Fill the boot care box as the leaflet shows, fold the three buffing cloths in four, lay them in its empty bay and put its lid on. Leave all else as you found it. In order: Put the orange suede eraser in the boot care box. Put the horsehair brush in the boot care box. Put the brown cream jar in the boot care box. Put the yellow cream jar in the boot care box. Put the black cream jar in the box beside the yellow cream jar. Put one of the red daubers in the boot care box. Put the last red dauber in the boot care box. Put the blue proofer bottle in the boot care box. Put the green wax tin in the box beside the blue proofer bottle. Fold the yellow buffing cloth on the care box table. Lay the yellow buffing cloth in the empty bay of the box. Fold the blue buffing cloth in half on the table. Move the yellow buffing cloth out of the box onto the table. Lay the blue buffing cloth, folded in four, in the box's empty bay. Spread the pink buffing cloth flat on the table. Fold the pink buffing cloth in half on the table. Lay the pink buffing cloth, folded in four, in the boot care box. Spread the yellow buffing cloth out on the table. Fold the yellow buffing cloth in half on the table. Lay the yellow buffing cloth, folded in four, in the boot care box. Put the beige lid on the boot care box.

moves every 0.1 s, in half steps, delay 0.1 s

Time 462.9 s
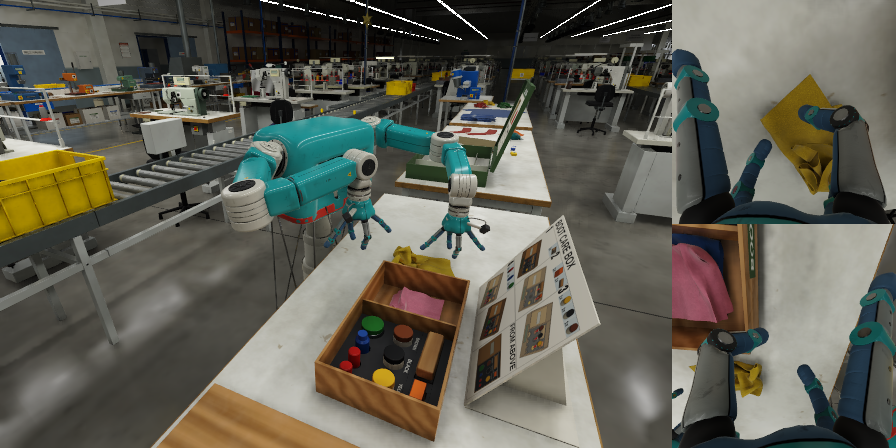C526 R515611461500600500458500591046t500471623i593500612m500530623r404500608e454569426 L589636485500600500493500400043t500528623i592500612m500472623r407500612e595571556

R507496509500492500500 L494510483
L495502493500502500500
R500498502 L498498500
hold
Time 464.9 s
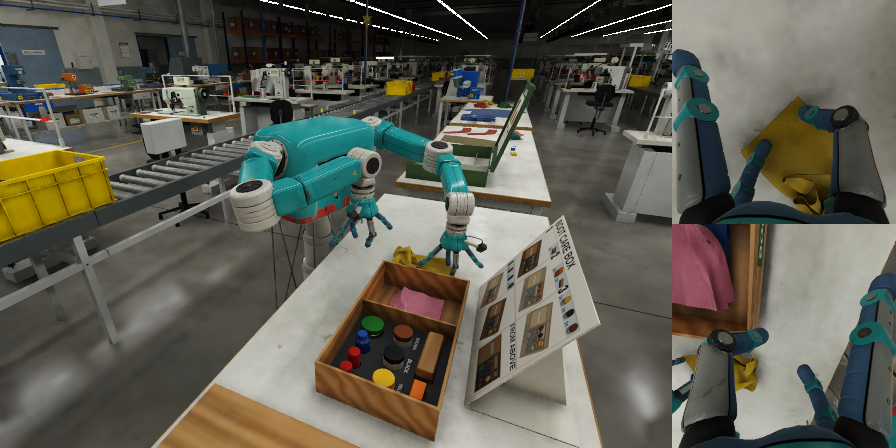C526 R517611463500600500453500588046t500471623i593500612m500530623r404500608e456569426 L589647481500600500490500401043t500528623i592500612m500472623r407500612e590577552

L498506502
L498506502
hold
hold
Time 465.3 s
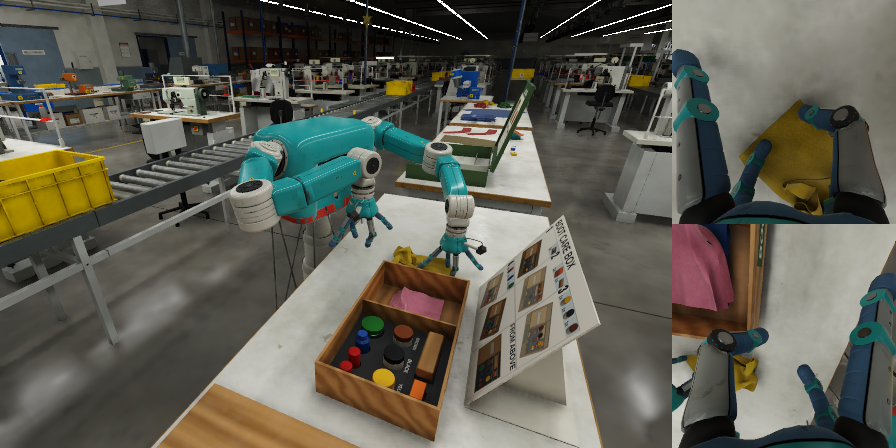C526 R517611463500600500453500588046t500471623i593500612m500530623r404500608e456569426 L588649481501600500490500401043t500528623i592500612m500472623r407500612e590578552

L498500500
Lt500496500i504500496m500504500
Lm500505500
L500500502t500496500
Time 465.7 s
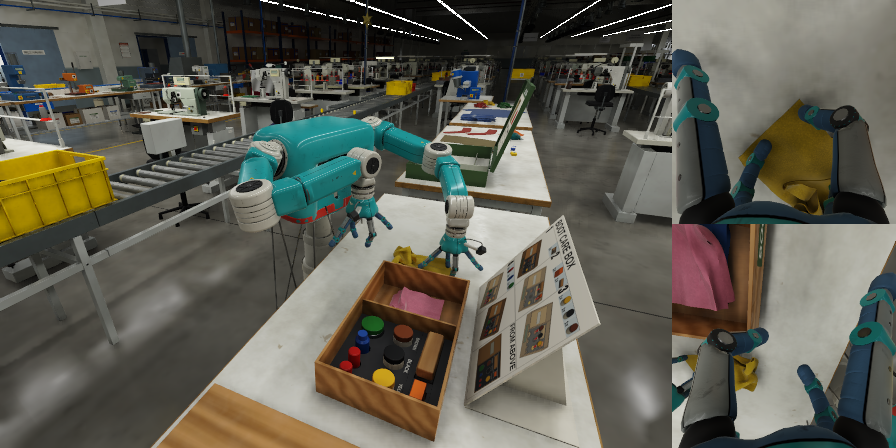C526 R517611463500600500453500588046t500471623i593500612m500530623r404500608e456569426 L588649481501600500490500401042t500527623i592500612m500472623r407500612e590578552

Lt500496500m500505500
Lt500496500m500505500
Lt500496500
Lt500496500m500504500
